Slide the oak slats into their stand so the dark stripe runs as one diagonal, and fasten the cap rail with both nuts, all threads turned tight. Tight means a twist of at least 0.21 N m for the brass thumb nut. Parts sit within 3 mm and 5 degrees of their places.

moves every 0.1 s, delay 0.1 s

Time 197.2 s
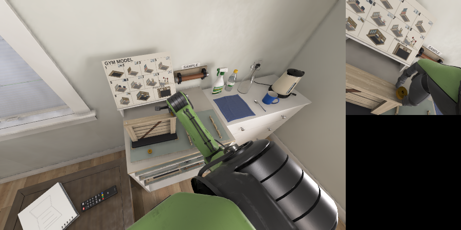C551 R500643367501600501495499600004t500533624i529558625m507545569r490542561e545632296 E467552

R500501500t508502499i494499499
Rt510502499i493499499
Rt511502499i493498499
Rt511504498i493497498
Rt510505498i493496498
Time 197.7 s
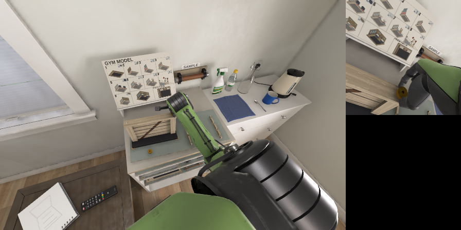C551 R500643367501600501495499600012t509527624i520564626m507545569r490542561e545632295 E467552

R500500500t509506498
Rt505500500i497500500
Rt503497500i499503500
Rt502496500i500504500
Rt497497500i503503500
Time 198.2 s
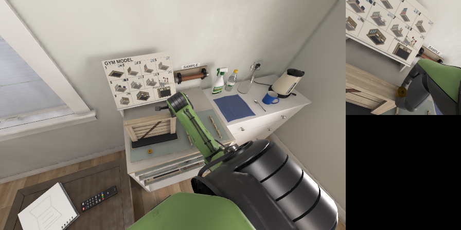C551 R501643367501600501495499600017t517524624i515567626m507545569r490542561e545632296 E467552

Rt489500500i510500500
Rt484505500i515495500
Rt484508500i514492500
Rt492508500i507492500
Rt500508500i500492499
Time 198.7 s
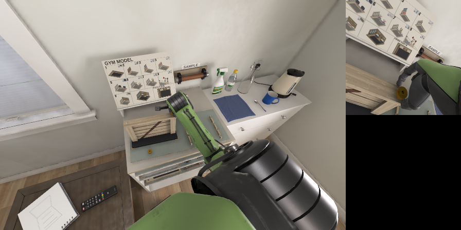C551 R501643367501600501495499600009t498529624i532562626m507545569r490542561e545632296 E467552

Rt505508500i496493499
Rt507505500i496495499
hold
Rt506503500i496497499
Rt507502499i495498498
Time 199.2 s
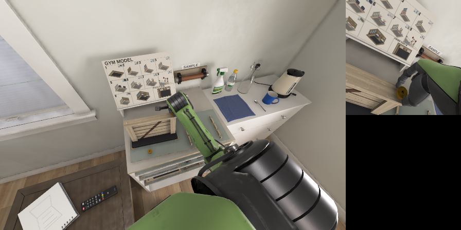C551 R501643367501600501495499600005t501532624i529558626m507545569r490542561e545632296 E467552

Rt509502499i493499498
Rt511502499i493499499
Rt511503499i492498499
Rt511505499i493496499
Rt509505498
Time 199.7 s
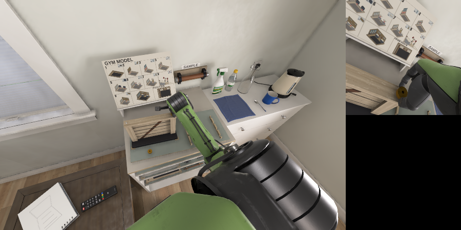C551 R500643367501600501495499600013t511527624i518564626m507545569r490542561e545632295 E467552

Rt506500500i497500500
Rt504498500i499502500
Rt503496500i499504500
Rt499497499i501503499
Rt492499499i507501499
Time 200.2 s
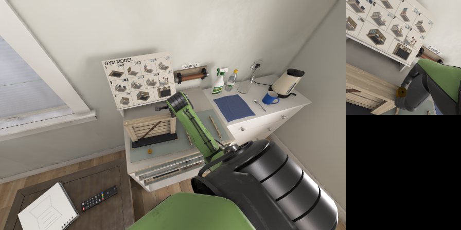C551 R501643367501600501495499600018t517523624i515568626m507545569r490542561e546632296 E467552

Rt485503500i513497500
Rt483507500i515493500
Rt489508500i510492500
Rt497508500i503492499
Rt503508500i497493499
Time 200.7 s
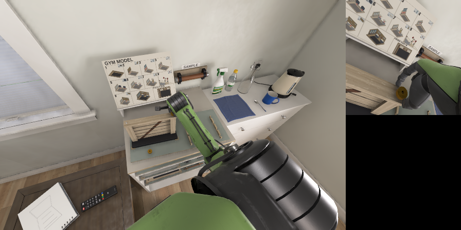C551 R501643367501600501495499600007t498531624i532560625m507545569r490542561e545632296 E467552

Rt505507500i495493499
Rt506505500i496496499
Rt506503500i496497499
Rt507502500i496498499
Rt509502499i495499498
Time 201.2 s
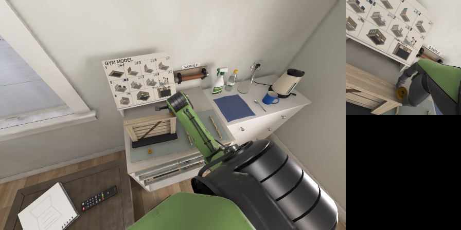C551 R501643367501600501495499600006t501531624i528559626m507545569r490542561e545632296 E467552

Rt510502499i493499498
Rt511503499i492498499
Rt511504499i493497499
Rt510505499i494495499
Rt508506498
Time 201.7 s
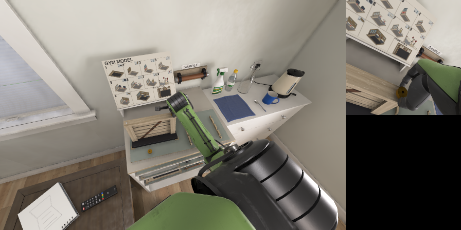C551 R500643367501600501495499600013t512527624i517565626m507545569r490542561e545632295 E467552

Rt505499500i498501500
Rt503496500i499504500
Rt501496500
Rt495498499i504502499
Rt487501499i511499499
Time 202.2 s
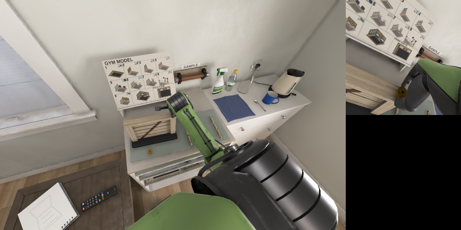C551 R501643367501600501495499600019t515523624i516568626m507545569r490542561e546632296 E467552

Rt483506500i515494500
Rt486508500i514493500
Rt494508500i506492500
Rt501508500i499492499
Rt505508500i495492499
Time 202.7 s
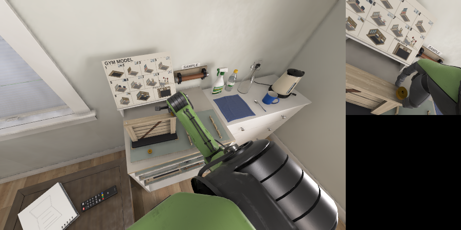C551 R501643367501600501495499600005t499532624i531559625m507545569r490542561e545632296 E467552

Rt506505500
Rt506504500i496497499
Rt507503500i496498499
Rt508502499i495499498
Rt510502499i494499499
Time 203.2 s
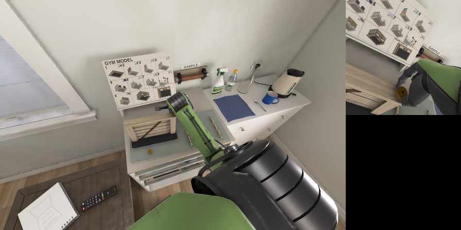C551 R501643367501600501495499600006t502531624i527560626m507545569r490542561e545632296 E467552

Rt511502499i493499499
Rt511503499i492497499
Rt511505499i493496499
hold
Rt505500499i497500499
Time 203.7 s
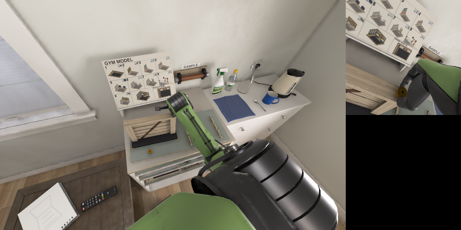C551 R500643367501600501495499600013t514527625i516565626m507545569r490542561e545632295 E467552

Rt503498499i498503499
Rt503496499i499504499
Rt499497500i502503500
Rt491499500i509500500
Rt484504500i514496500
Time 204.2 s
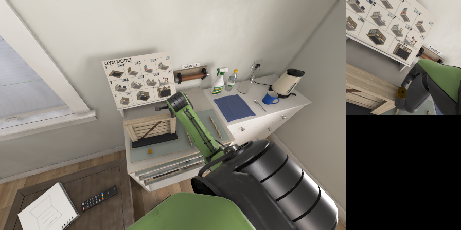C551 R501643367501600501495499600019t514523624i518568625m507545569r490542561e545632296 E467552

Rt484508500i515493500
Rt490509500i508492500
Rt498508500i501492499
Rt504508500i496492499
Rt506507500i496493499
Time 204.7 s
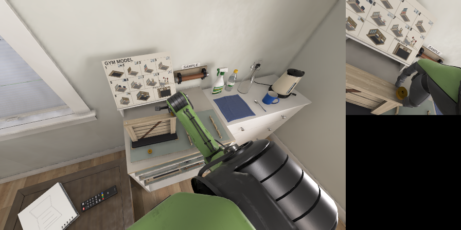C551 R501643367501600501495499600004t499532624i530558625m507545569r490542561e545632296 E467552

Rt506504500i497496499
Rt506503500i496498499
Rt507502499i495499498
Rt509502499i494499498
Rt511502499i493498499
